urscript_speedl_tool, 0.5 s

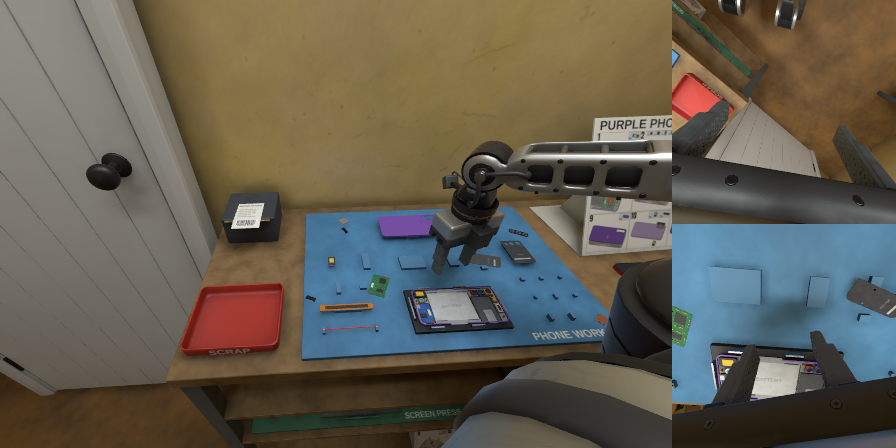R 225 412 382, -1 100 0, 93 1 36, 55. L -272 171 42, 0 100 0, -82 0 -57, 110. Base. Head -35 39. Camera 476, 0 64 77, 100 0 0

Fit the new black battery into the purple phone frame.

speedl(in_tool([0.116, 0.185, 0.002, 0.00, 0.00, -0.72]), a=5) # right
rq_move(98) # right
speedl(in_tool([0.000, 0.000, 0.000, 0.00, 0.00, 0.00]), a=5) # left
rq_move(0) # left
set_base([0.000, 0.000, 0.000])
set_head([0.00, 0.00])
